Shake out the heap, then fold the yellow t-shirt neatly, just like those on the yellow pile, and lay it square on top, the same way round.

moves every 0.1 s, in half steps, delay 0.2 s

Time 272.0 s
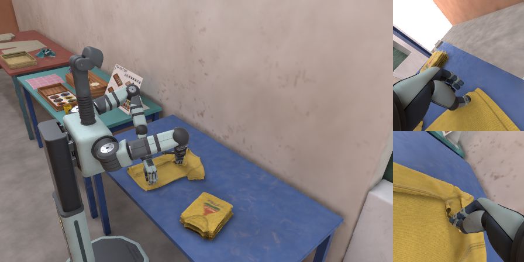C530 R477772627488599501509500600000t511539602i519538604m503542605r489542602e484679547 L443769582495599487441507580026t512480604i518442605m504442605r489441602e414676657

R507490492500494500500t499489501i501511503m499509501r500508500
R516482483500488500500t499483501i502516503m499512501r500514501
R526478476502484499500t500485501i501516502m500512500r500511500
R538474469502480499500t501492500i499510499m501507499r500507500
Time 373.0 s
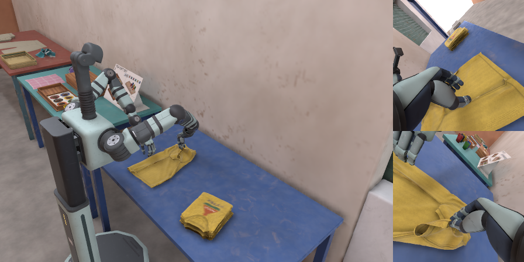C530 R481759646495599485447510584000t513534605i519542606m503540606r489539602e480667577 L434759629499599487419507558027t513481605i517442605m503441605r490441602e377663683

L515510414499506498500e567514460
L521514413500508500500e569520454
L526518413500508500500
L525522420500508500500
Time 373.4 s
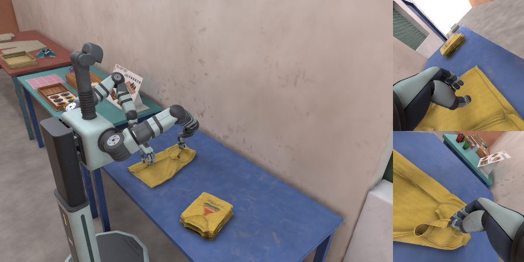C530 R481759646495599485447510584000t513534605i519542606m503540606r489539602e480667577 L437761610499599486421508560027t513480604i517442605m503441605r490441602e389666676

L524522432499508498500
L519524448499506498500
L513526464500504500500
L508528476
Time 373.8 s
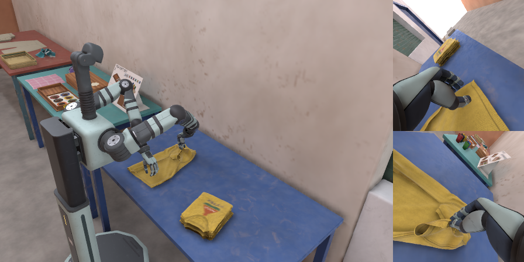C530 R481759646495599485447510584000t513534605i519542606m503540606r489539602e480667578 L443766594498599486424508565027t513480604i517442605m503441605r490441602e403671665

L505528484
L504522489
L502512495
hold
